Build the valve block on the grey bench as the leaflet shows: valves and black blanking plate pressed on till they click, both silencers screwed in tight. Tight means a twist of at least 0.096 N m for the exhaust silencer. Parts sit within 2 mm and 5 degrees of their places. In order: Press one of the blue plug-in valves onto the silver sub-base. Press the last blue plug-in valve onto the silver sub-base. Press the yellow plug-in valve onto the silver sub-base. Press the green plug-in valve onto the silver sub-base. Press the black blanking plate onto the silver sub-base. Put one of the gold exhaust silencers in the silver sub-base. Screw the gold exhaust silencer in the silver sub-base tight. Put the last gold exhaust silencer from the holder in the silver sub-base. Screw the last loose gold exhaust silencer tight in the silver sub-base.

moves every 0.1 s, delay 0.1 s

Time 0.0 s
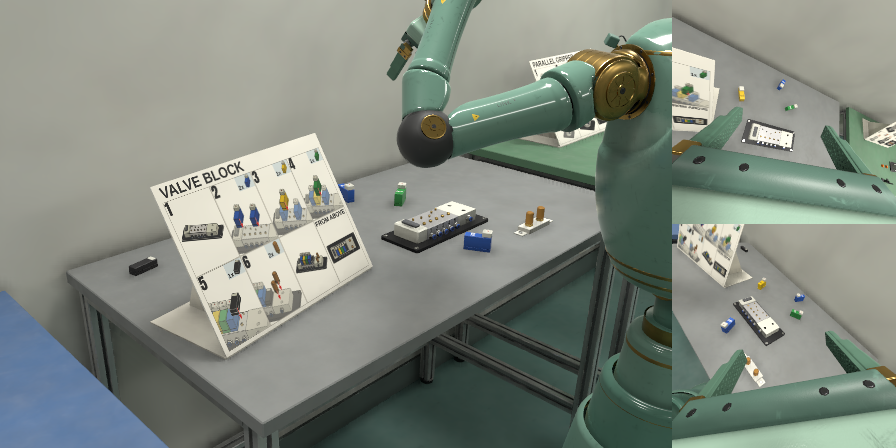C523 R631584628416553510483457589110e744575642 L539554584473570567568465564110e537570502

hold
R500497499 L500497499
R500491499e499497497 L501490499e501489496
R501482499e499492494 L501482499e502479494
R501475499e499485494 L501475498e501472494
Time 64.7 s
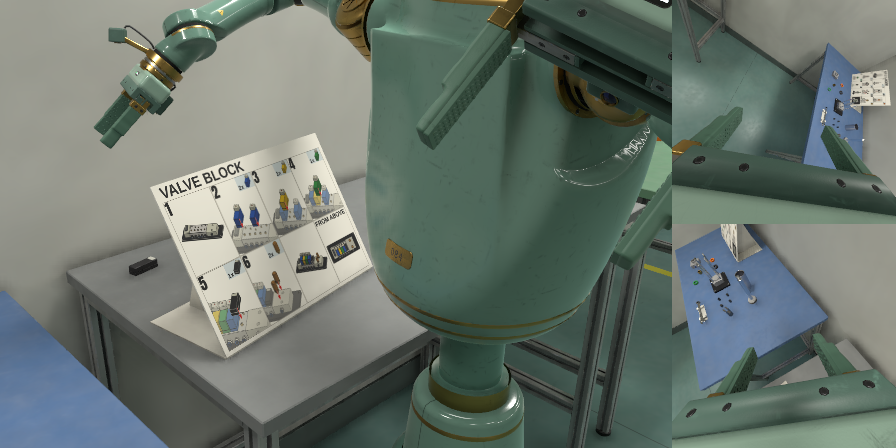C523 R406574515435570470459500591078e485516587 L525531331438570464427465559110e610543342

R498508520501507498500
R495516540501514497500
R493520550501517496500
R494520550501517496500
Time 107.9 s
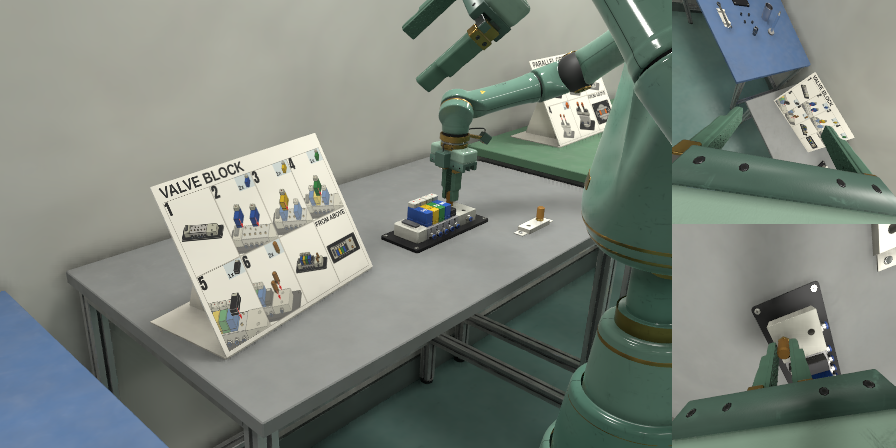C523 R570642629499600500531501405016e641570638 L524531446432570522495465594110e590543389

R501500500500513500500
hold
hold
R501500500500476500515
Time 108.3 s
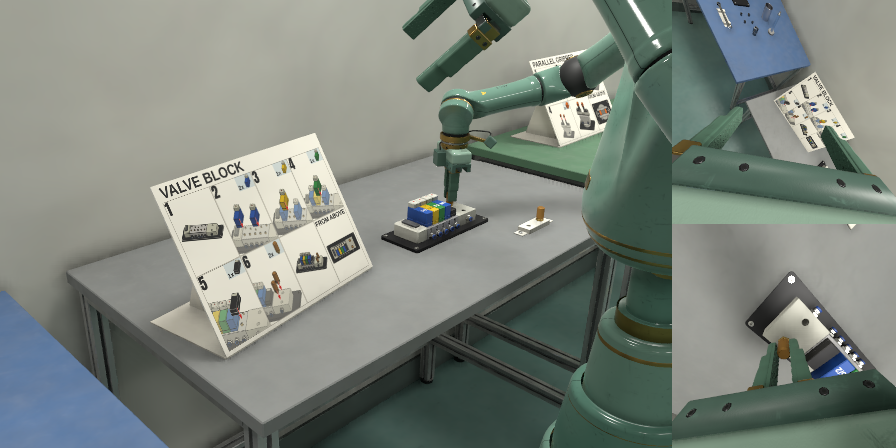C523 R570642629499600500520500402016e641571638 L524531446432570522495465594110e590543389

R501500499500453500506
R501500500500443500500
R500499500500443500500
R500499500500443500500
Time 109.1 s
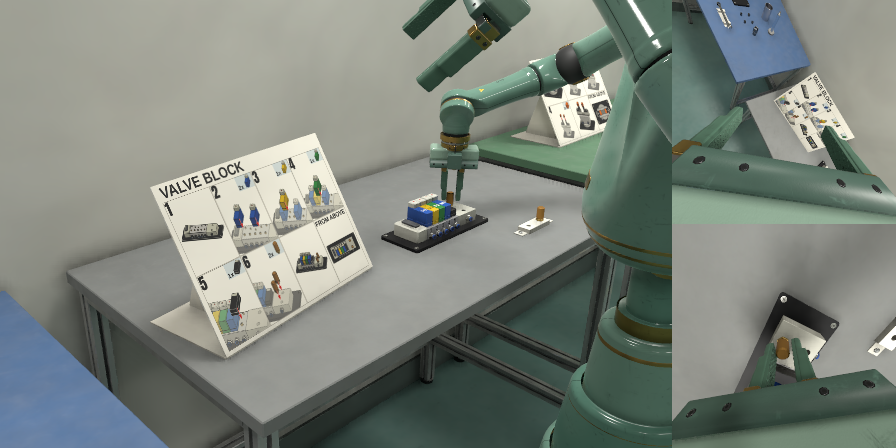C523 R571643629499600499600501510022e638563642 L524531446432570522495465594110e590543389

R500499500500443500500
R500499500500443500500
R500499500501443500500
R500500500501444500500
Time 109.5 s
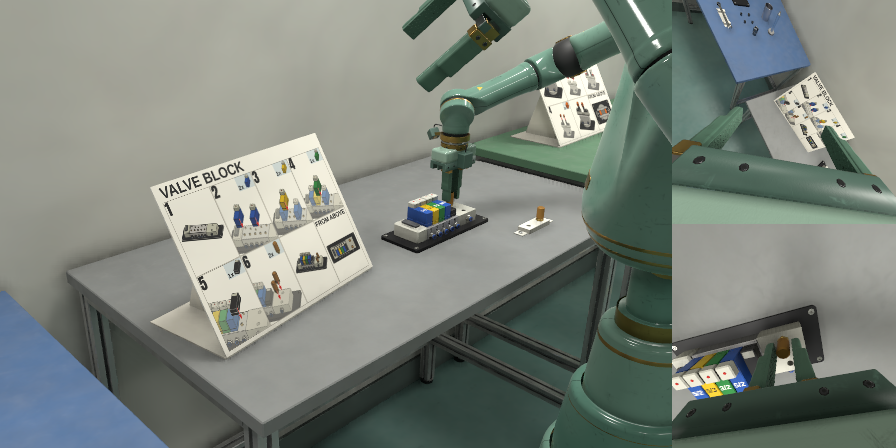C523 R571643629500600499560501580022e636559643 L524531446432570522495465594110e590543389

R500499500500444500500
R500499500500443500500
R501500500500443500500
R501500500500443500500
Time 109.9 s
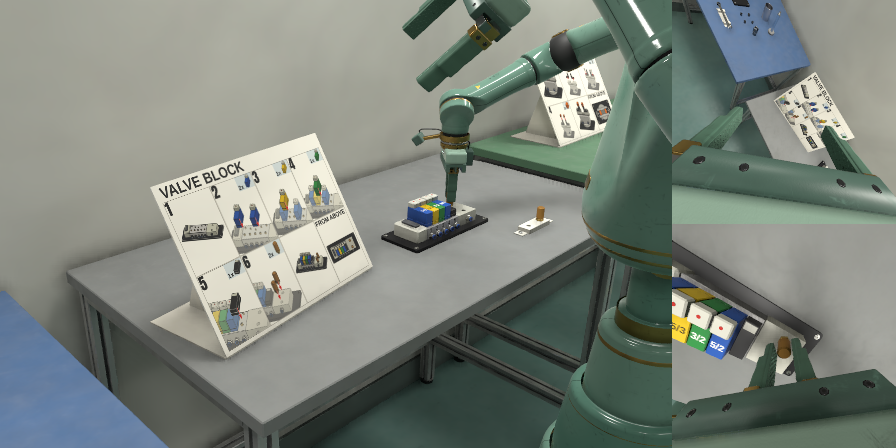C523 R571643629500600500481500598022e634556644 L524531446432570522495465594110e590543389

R500499500500444500500
R500499500500443500500
R500500500500443500500
R499499500500443500500
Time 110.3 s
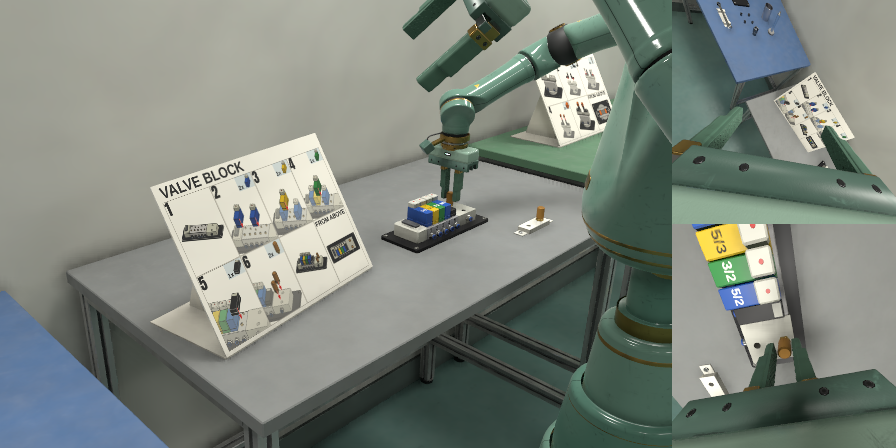C523 R571643629500600500410500544022e633553644 L524531446432570522495465594110e590543389

R500499500500443500500
R500500500500444500500
R500500500500443500500
R500500499501443500500
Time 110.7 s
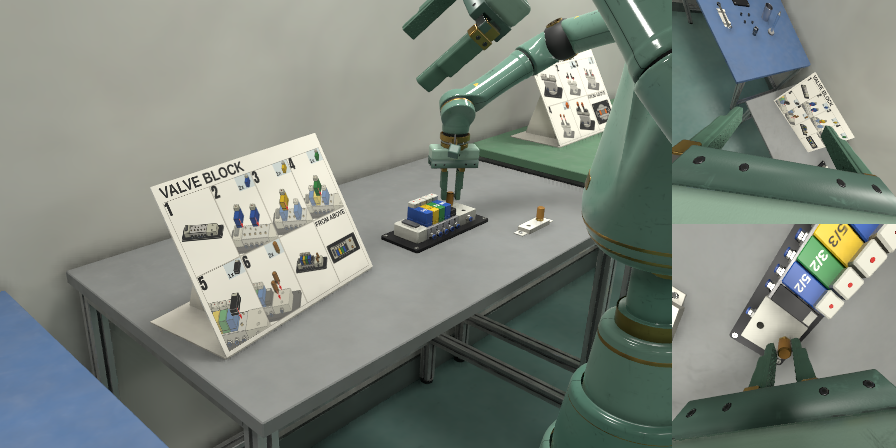C523 R570643629499600500407499463022e631550645 L524531446432570522495465594110e590543389

R500499500501443500500
R500499500500443500500
R501500500500451499478
R501500500500489500500
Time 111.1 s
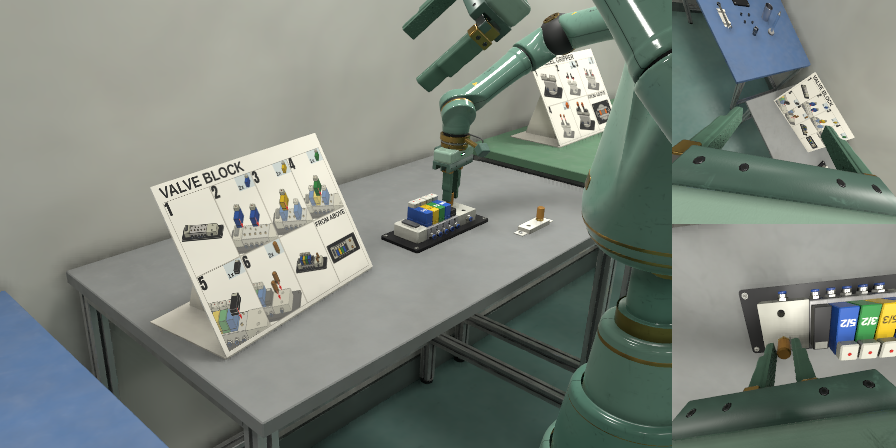C523 R570643629499600500454500411022e629547645 L524531446432570522495465594110e590543389

R500500500500529500500
R500500500500550500500
R500500500500554500500
R501500500499555500500
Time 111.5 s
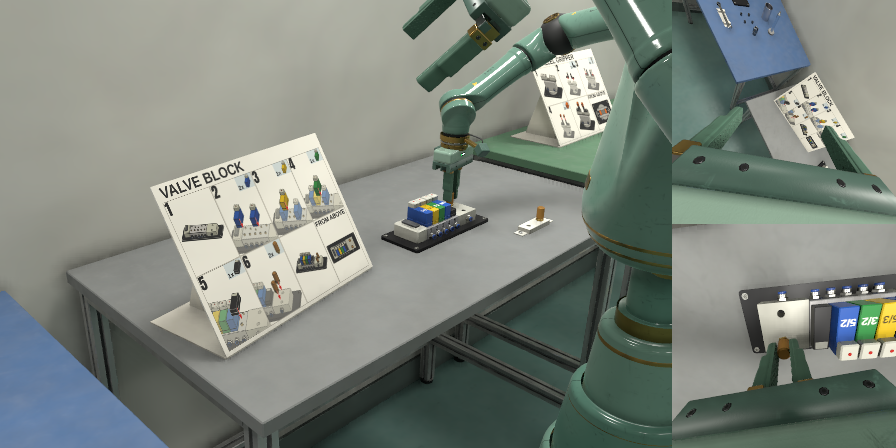C523 R570643629499600501423500436016e630549645 L524531446432570522495465594110e590543389

R501500500499554500500
R501500500499555500500
R501500500499555500500
R501500500499555500500
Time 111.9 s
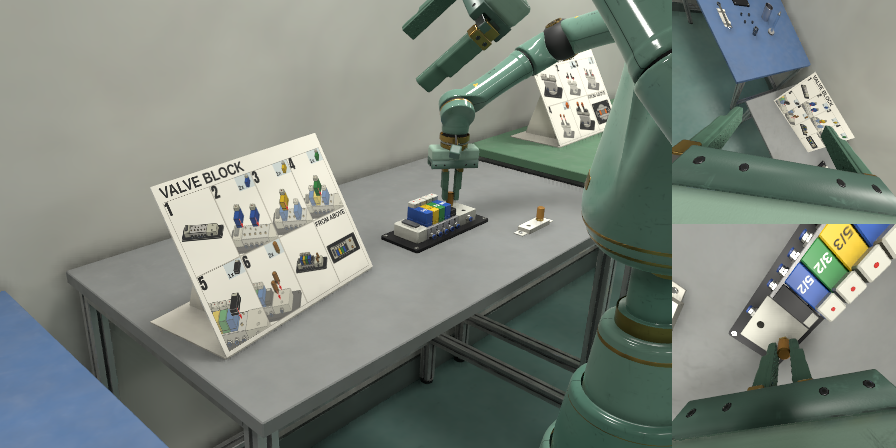C523 R570643629500600501400500510016e632552644 L524531446432570522495465594110e590543389

R501500500499554500500
R501500500499554500500
R501500500499555500500
R501500500499554500500
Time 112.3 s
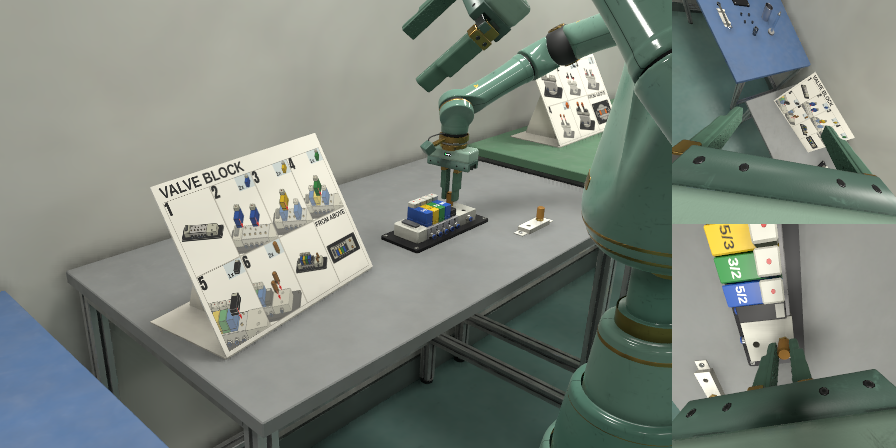C523 R570643629500600500437500578016e633555644 L524531446432570522495465594110e590543389

R501500500500554500500
R501500500500554500500
R501500499500555500500
R502500499500554500500
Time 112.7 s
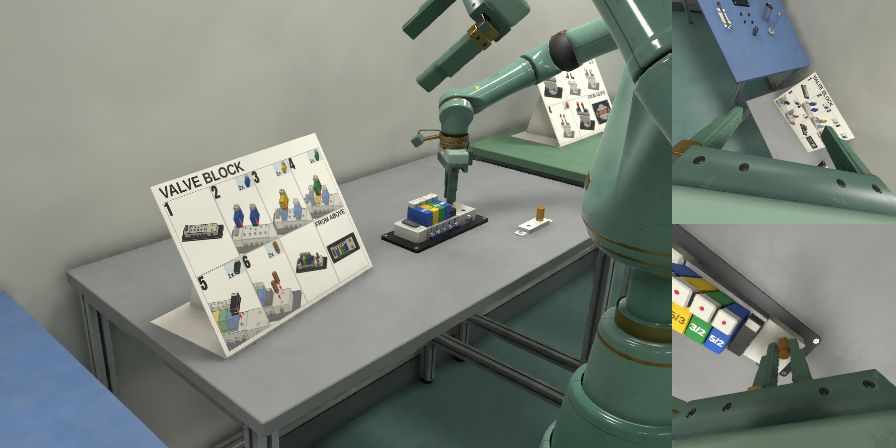C523 R570643629500600500511500599016e635558643 L524531446432570522495465594110e590543389

R502500499499554500500
R502500499499554501500
R501500499500555500500
R501500499500555500500e503505498
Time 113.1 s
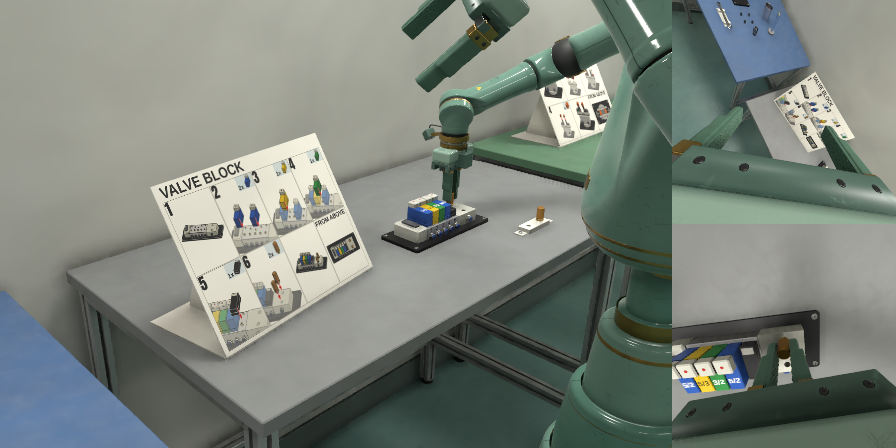C523 R570643629499600500579501562016e637561642 L524531446432570522495465594110e590543389

R501500499499554500500
R502500499499554500500
R501500500500555500500
R501500501500555500500
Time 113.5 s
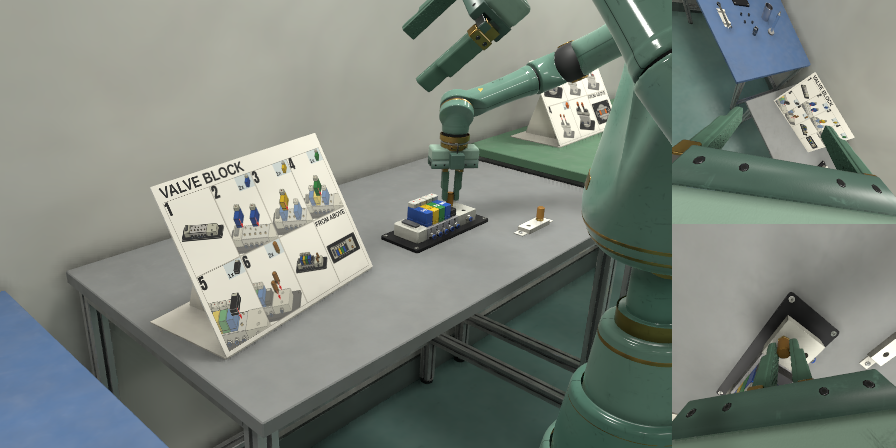C523 R570643629499600499599501488017e639564641 L524531446432570522495465594110e590543389

R502500501500551500500
R502500500500534500500
hold
hold
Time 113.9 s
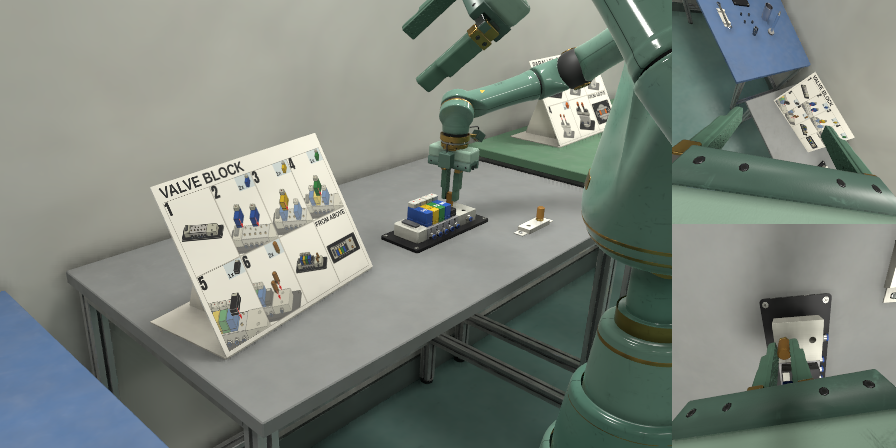C523 R570643630499600500576501435016e640567640 L524531446432570522495465594110e590543389

hold
R501500499500516500500
R501500499500531500500
R501500499500537500500
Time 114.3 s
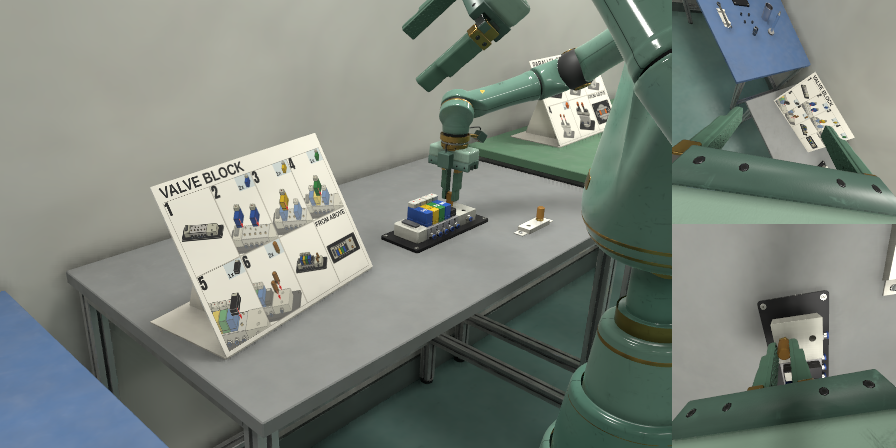C523 R570643630499600500560501420017e640568639 L524531446432570522495465594110e590543389

R501500499500535500500
R501500499500523500500
R500500499500509500500
hold
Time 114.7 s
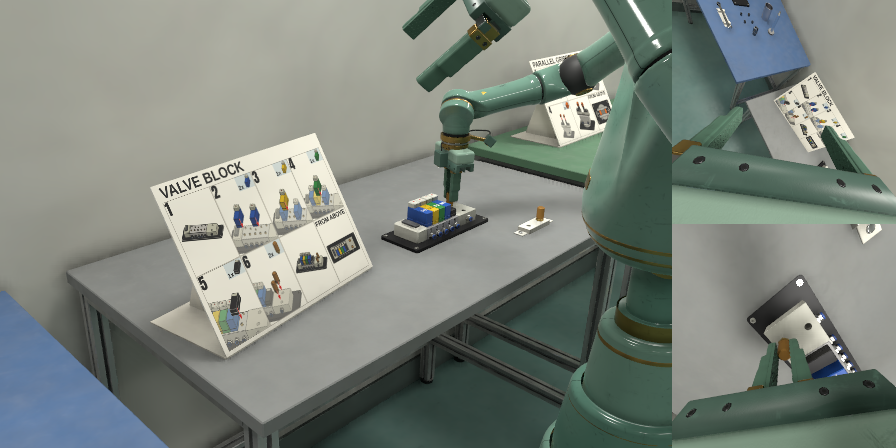C523 R571643629499600500531501405016e641570638 L524531446432570522495465594110e590543389

hold
R500500499500500501520
hold
hold
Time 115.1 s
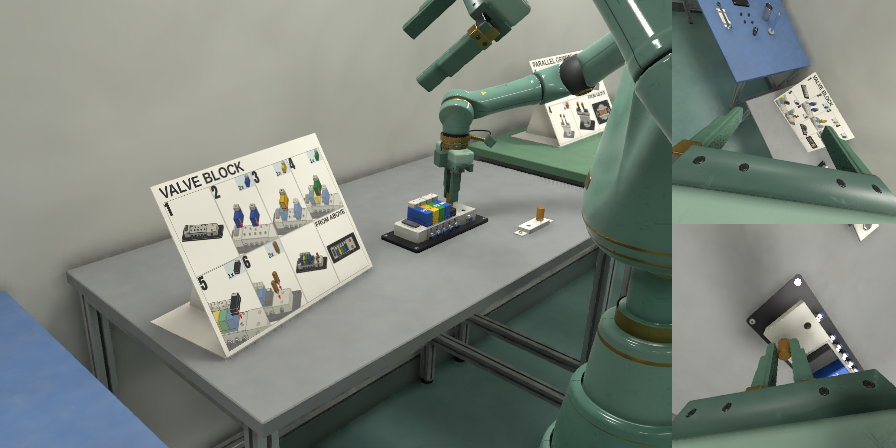C523 R571643629499600500531501405036e641570638 L524531446432570522495465594110e590543389

hold
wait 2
R500483500
R503468500
R517468498500495500500
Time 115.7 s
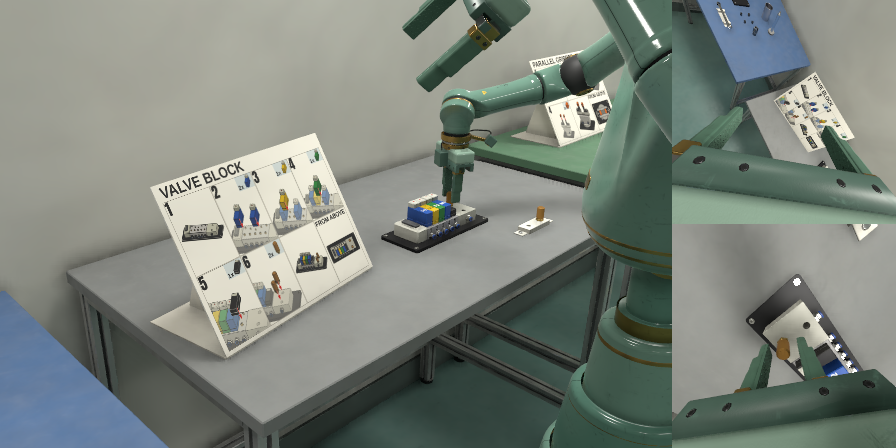C523 R571638629498600500530501405036e642567640 L524531446432570522495465594110e590543389

R534479494500489499500
R545490493499485499500
R549497493499482499500
R549500493500481499500
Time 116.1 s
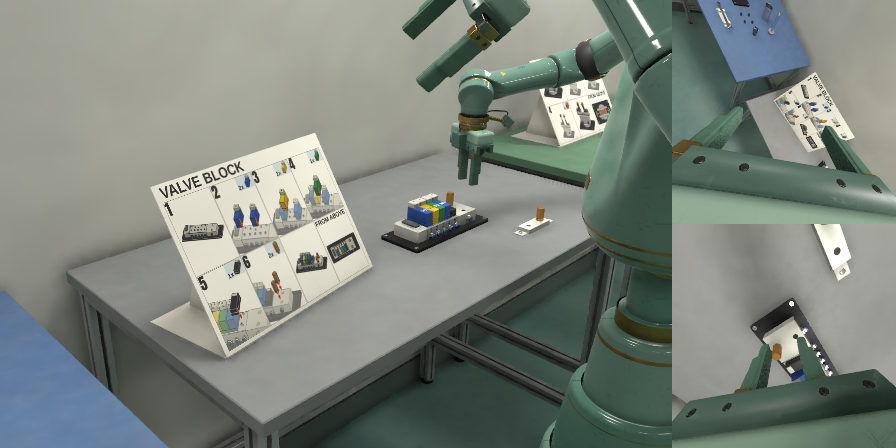C523 R588631627499600500549501413036e656559646 L524531446432570523495465594110e590543390

R549500492500481499500
R549500492500481499500
R550501492499481499500
R549504492499481499500
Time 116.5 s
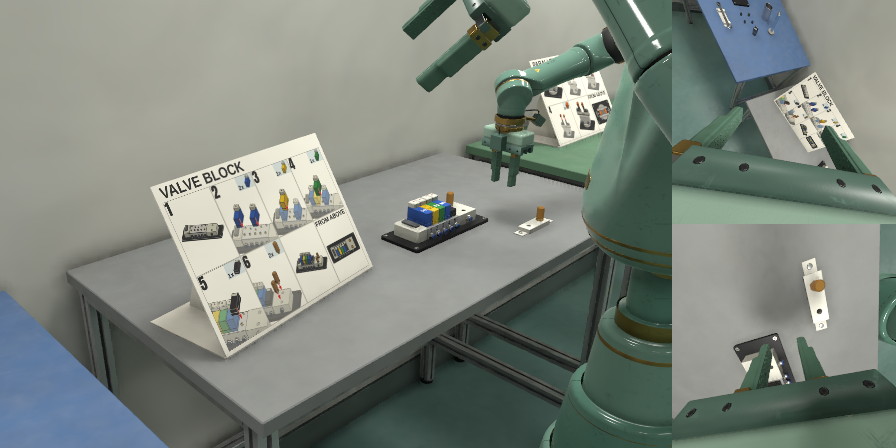C523 R606631624499600501568501427036e670548649 L524531446432570523495465594110e590543389

R546507493500482499500
R535513495500486500500
R521517497500491500500
R510513498
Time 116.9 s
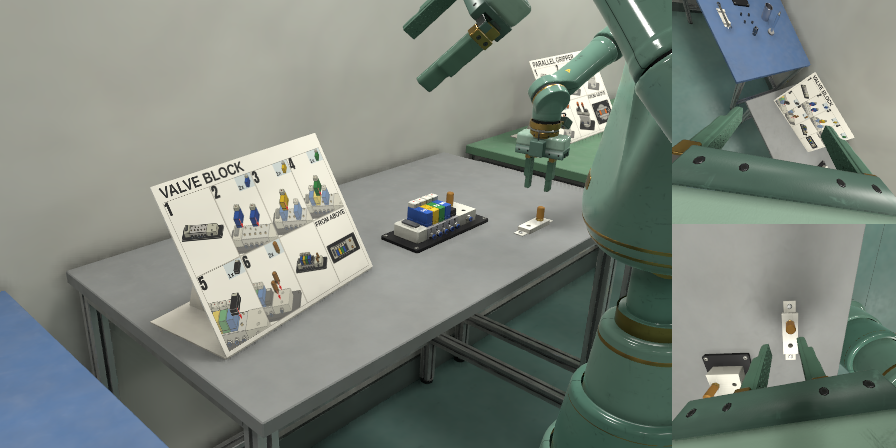C523 R622635621499600500583501444036e676541650 L525531446432570523495465594110e590543389

hold
hold
hold
R500514500499500500500
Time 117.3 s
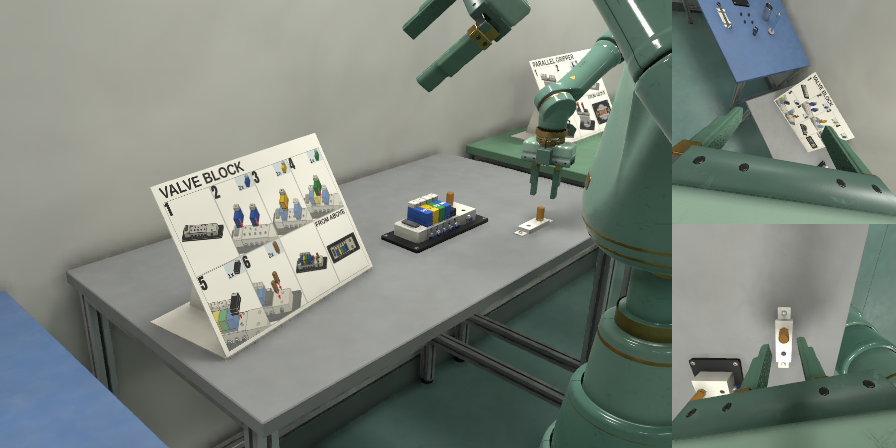C523 R624637621500600500584500446036e677542650 L524531446432570522495465594110e590543389

R500527500499500499495
R500527499
R500518500500500500495
R500510500
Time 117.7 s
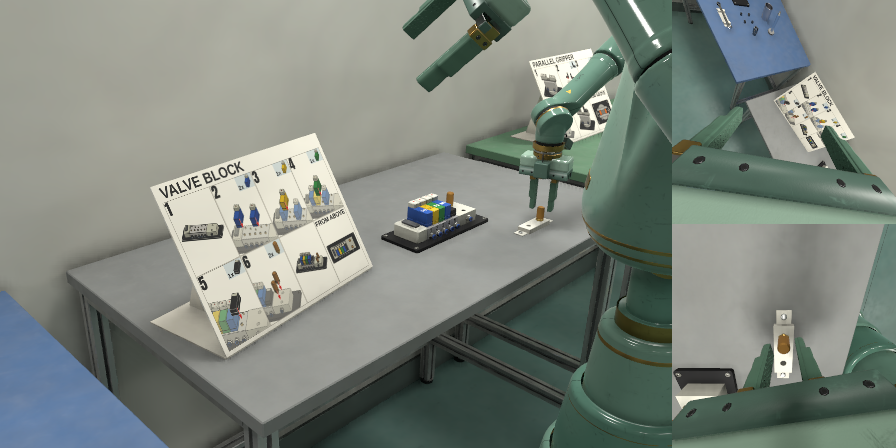C523 R623647621501600499584499446026e675549648 L524531446432570522495465594110e590543389

R500505500
hold
hold
hold
R500499500500500500474
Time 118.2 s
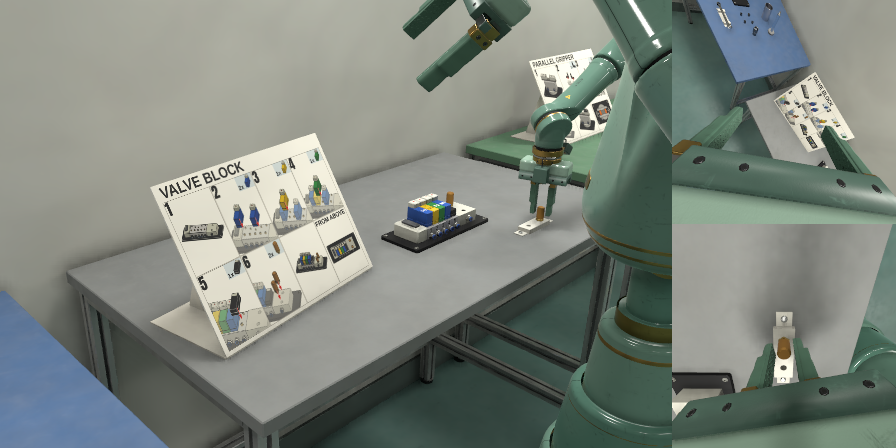C523 R623649621500600499584499446026e675550648 L524531446432570522495465594110e590543389

hold
R500500500
hold
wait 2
R501489500
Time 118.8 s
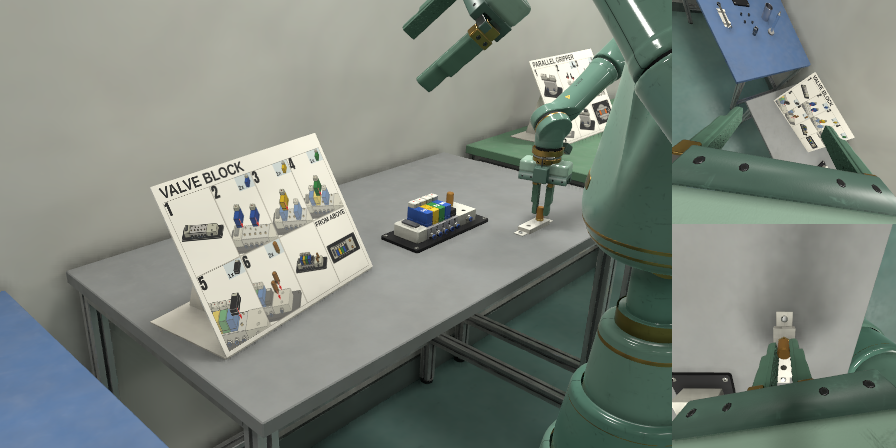C523 R623649621500600499584499446016e675550648 L524531446432570522495465594110e590543389

R500478500
R500473500
R500475499
R500485500
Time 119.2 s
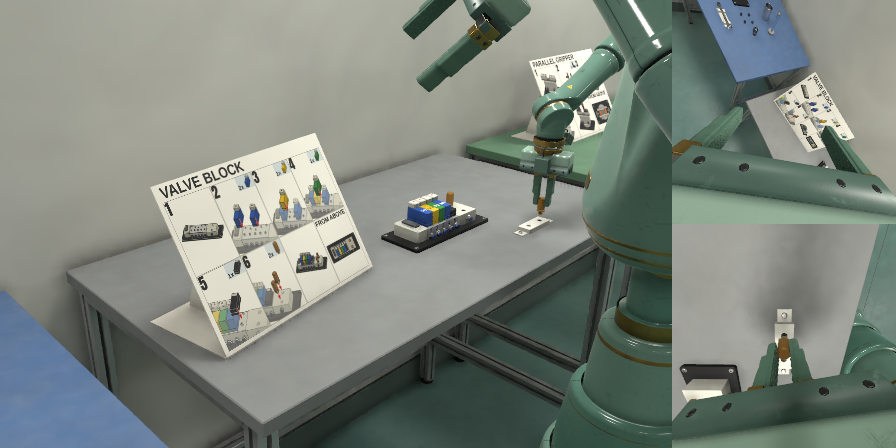C523 R623639621500600500584499446016e676543649 L524531446432570522495465594110e590543389

R500495500
hold
hold
R490484500500493500500
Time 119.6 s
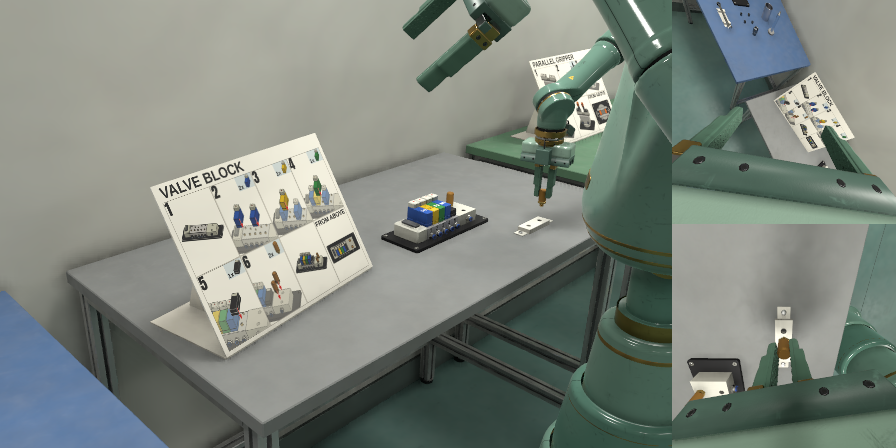C523 R623638621501600499584499446016e676542649 L524531446432570522495465594110e590543389

R479470501500485501500
R466474501500482500500
R457488501500482500500
R451496501500482500500e469530498
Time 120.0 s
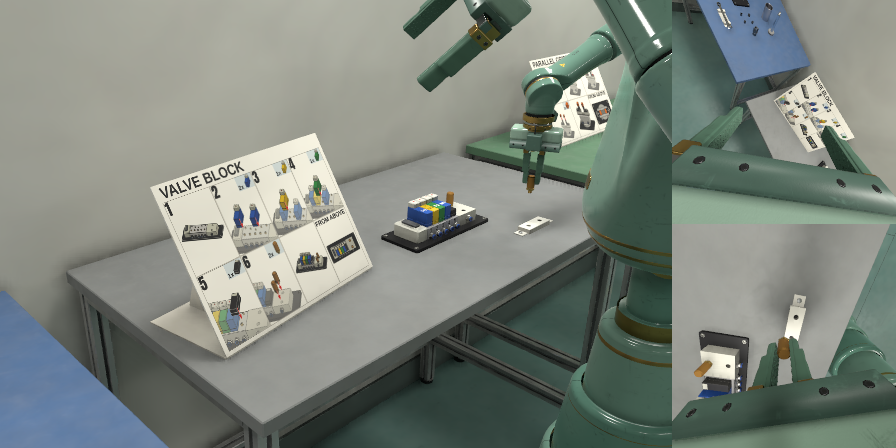C523 R611629621500600499594499467016e671546650 L525531446432570522495465594110e590543389

R451499501500482501500
R451499501500482501500
R453501501500483501500
R454508502501483501500
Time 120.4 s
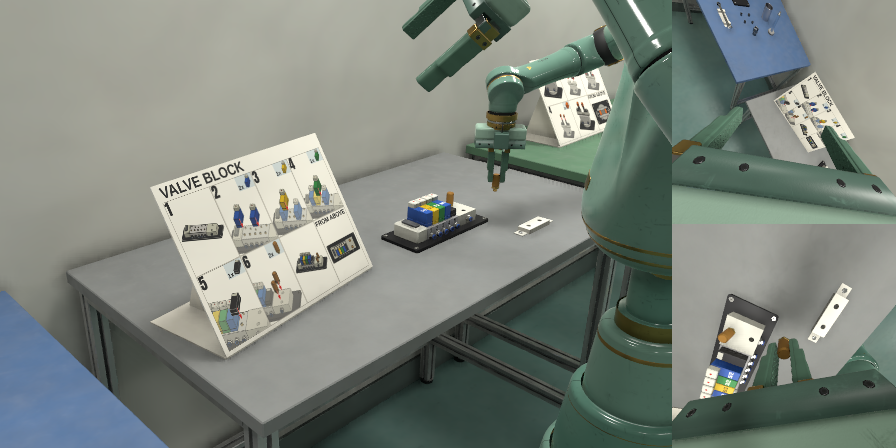C523 R590629622500600499600500493016e656557648 L524531446432570522495465594110e590543389

R459516502501483501500
R473521501500487501500
R487522500500491501500
R497515500
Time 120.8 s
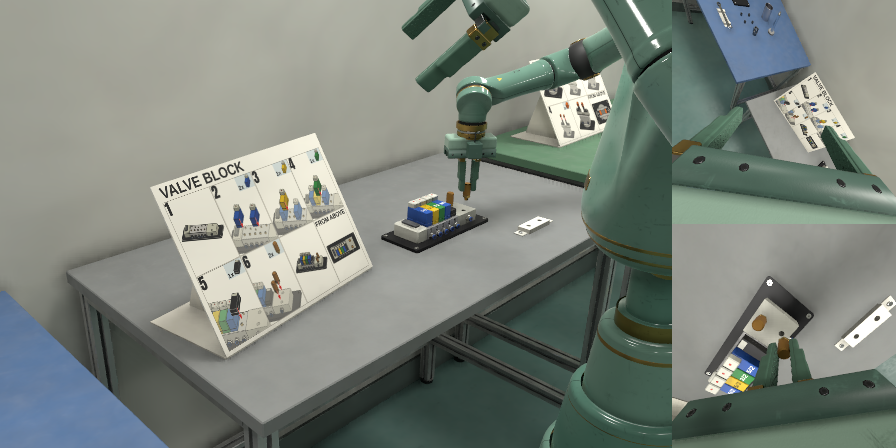C523 R578637622500600499599500512016e645563643 L524531446432570522495465594110e590543389

hold
hold
hold
R500503500
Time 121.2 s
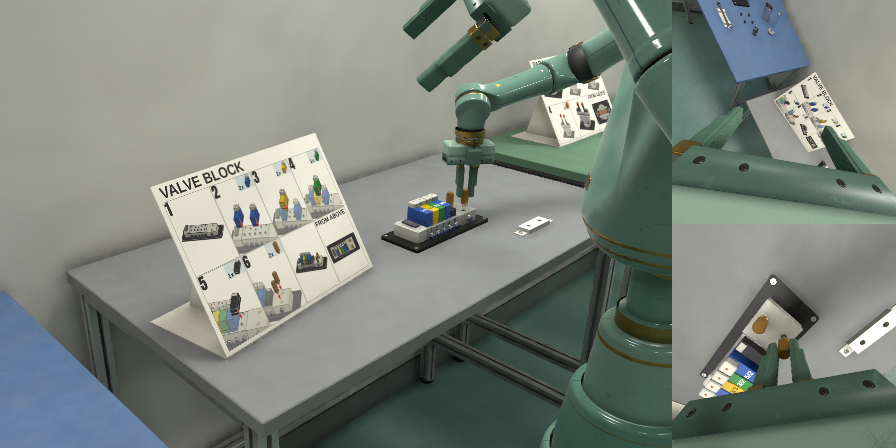C523 R578638622499600499599501513016e645564643 L524531446432570522495465594110e590543389

R500506500501500499500
R500507500
R500507500
R501506499
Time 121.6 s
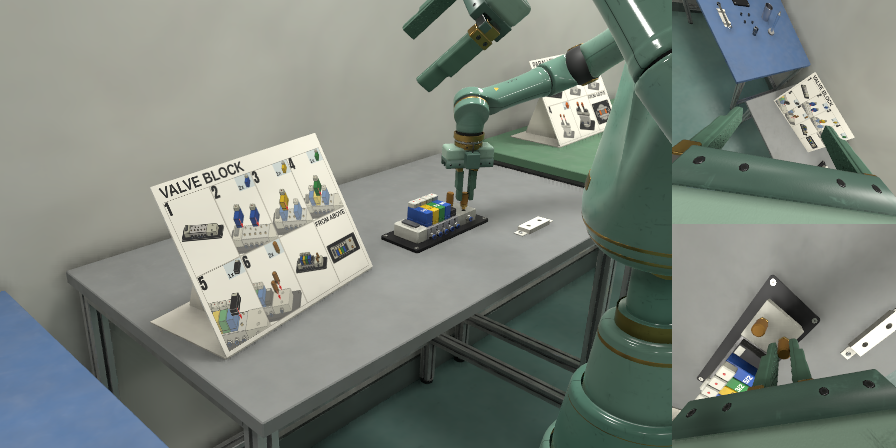C523 R578641622500600500599500513016e644565642 L524531446432570522495465594110e590543389

R501505500
R500503500
hold
hold
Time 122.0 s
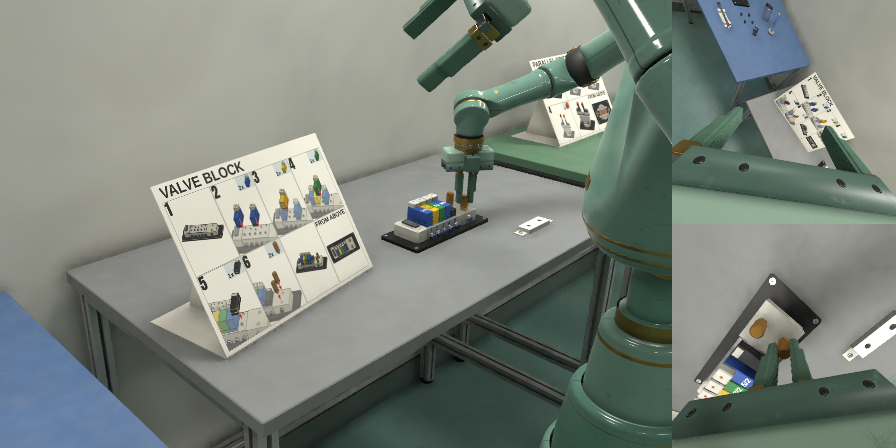C523 R577642622500600500599500513016e644566642 L524531446432570522495465594110e590543389

hold
R501502500500521500500
R501502500500543500500
R501502500500552500500
R501501500500554500500
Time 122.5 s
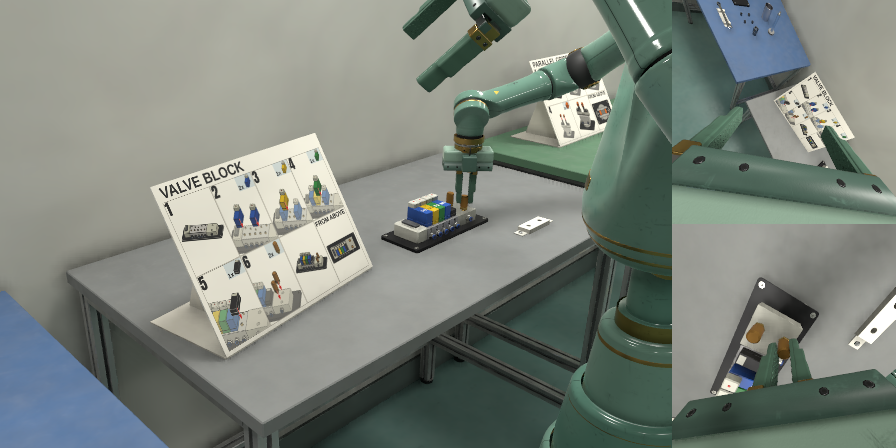C523 R578642622500600500597500475016e645568640 L524531446432570522495465594110e590543389

R501501500500554500500e504507496
R501501500500553500500
R501500500500553500500e503506496
R501500500500547500514
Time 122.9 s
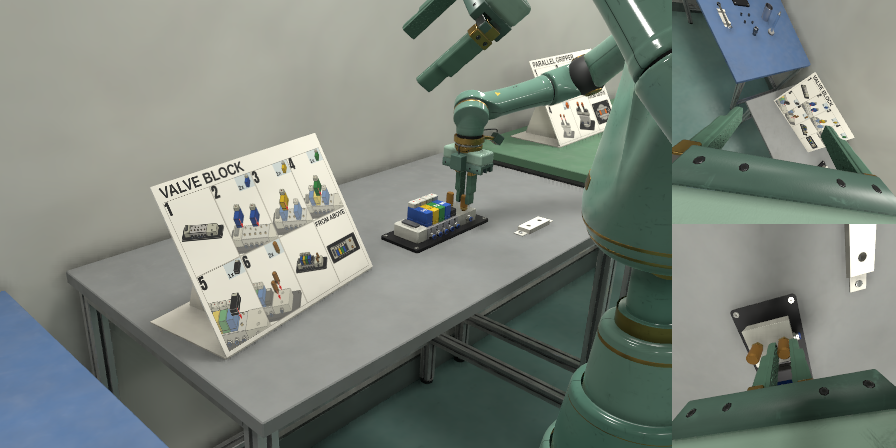C523 R578642622500600500552500414016e647571639 L524531446432570522495465594110e590543389

R500500500500511500506
R500500499500470500500
R499499500500448500500
R500499500500444500500
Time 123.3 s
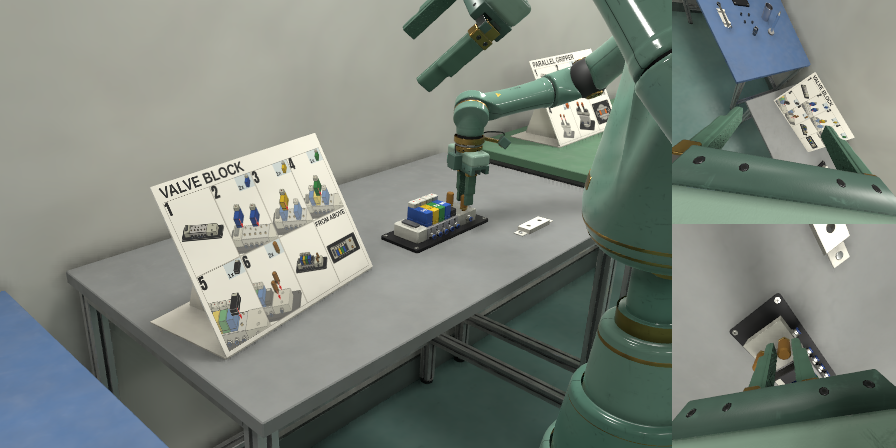C523 R578642622500600500562500422022e646570639 L524531446432570522495465594110e590543389

R500499501500445500500
R500500500500445500500
R500500500500445500500
R501499500500445500500
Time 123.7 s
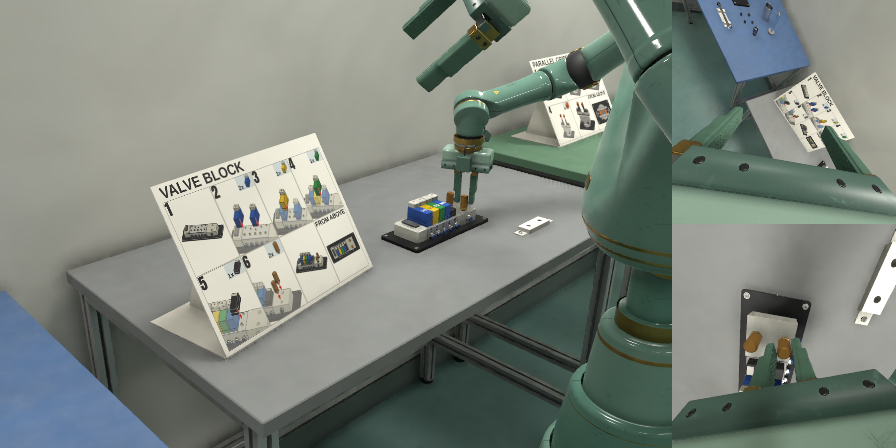C523 R578642622500600500598500481022e644565642 L524531446432570522495465594110e590543389

R500499500500445500500
R500500500500445500500
R500500500500445500500
R500499500499445500500
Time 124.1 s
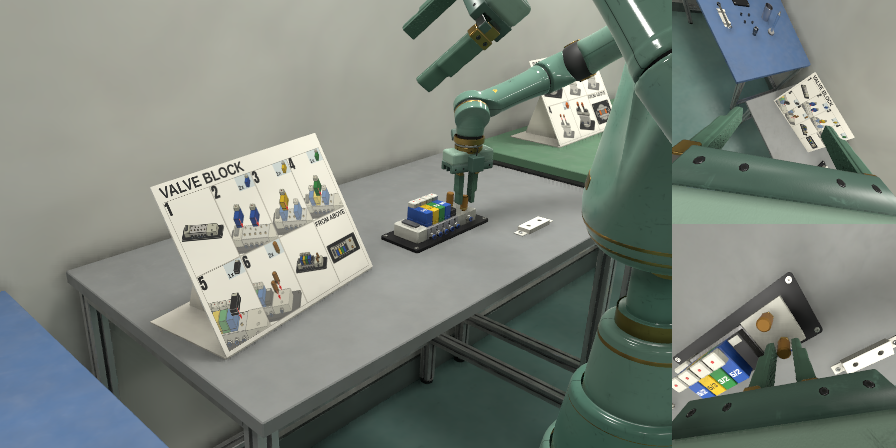C523 R578642622500600501582500557022e642561644 L524531446432570522495465594110e590543389

R500499500500444500500
R500500500500445500500
R500500500500445500500
R500499501500445500500
